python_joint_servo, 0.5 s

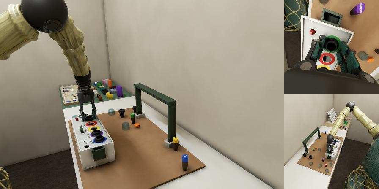R joints 123 28 48 118 -74 -56 -12, 629 -67 125, 1 0 -100, 100 -6 1, 45. Torso joints 654. Base. Camera 435 -1068 538, 45 84 -30, 87 -48 -5
arm.servo_j([2.138, 0.495, 0.835, 2.059, -1.286, -0.985, -0.218])
arm.gripper.move(0.045)
torso.move(0.654)
base.move(0.000, 0.000, 0.000)

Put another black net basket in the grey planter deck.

arm.servo_j([2.126, 0.446, 0.899, 1.903, -1.185, -1.063, -0.324])
arm.gripper.move(0.058)
